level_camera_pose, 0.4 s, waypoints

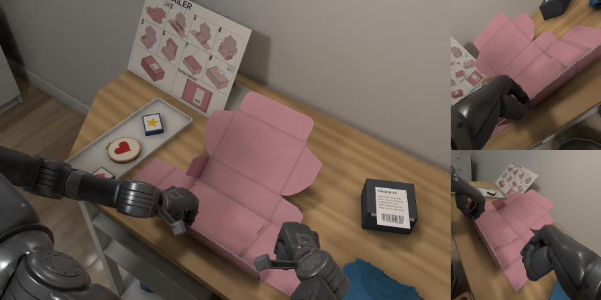R 106 922 546, -25 94 22, 8 -21 97, 0, tips 21 44 81, 17 48 124, 7 43 75, -10 40 66, -22 39 60. L -105 988 660, 1 100 0, -68 0 -74, 0, tips 15 -41 123, 17 -53 124, 4 -52 125, -12 -50 121, -28 -50 109. Base. Camera 1047, -1 74 68, 100 1 0
R526730387475594522508479597000t500500500i500500500m500500500r500500500l500500500 L474747415501600500432500426000t500500500i500500500m500500500r500500500l500500500 B500500500

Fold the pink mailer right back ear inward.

R535740400466592520514484598000t500501500l500499500 L472747413500600500433500426000t503470484i503517492m500509496r500503499
